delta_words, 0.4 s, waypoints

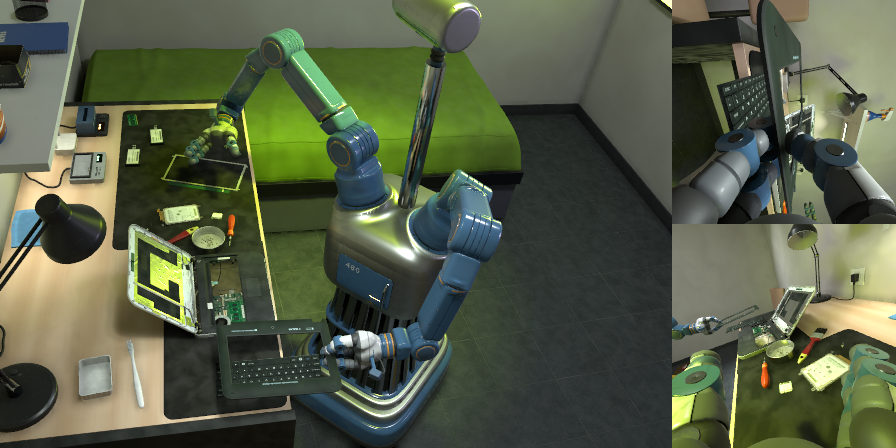R -251 1169 1577, -11 12 -99, -95 29 14, 115, tips 0 -72 116, 15 70 117, -15 70 117. L 105 1260 953, -98 11 -15, -11 -99 -2, 0, tips 0 11 115, 15 -10 119, -16 -8 120. Camera 1324, 6 67 74, 100 -9 0

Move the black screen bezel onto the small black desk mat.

R right 19 down 2 near 35 tipaway 6 ccw 4 tipright 12 close 13t500511500i500489500m500489500 L left 2 up 21 near 20 tipaway 0t500481484i500519487m500520486
